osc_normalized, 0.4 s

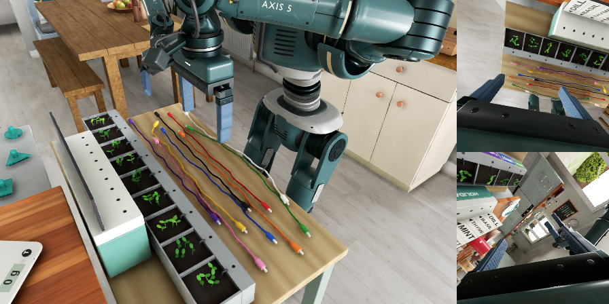R 446 19 354, 37 90 -24, -78 44 45, 110. L 486 246 373, 0 0 -100, 0 -100 0, 110. Base. Camera 727 670 673, -45 -65 -61, -82 57 0

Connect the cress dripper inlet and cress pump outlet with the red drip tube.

[0.271, -0.434, -0.513, 0.090, 0.747, -0.950, -1.00, 0.000, 0.000, 0.000, 0.000, 0.000, 0.000, -1.00, 0.000, 0.000, 0.000]
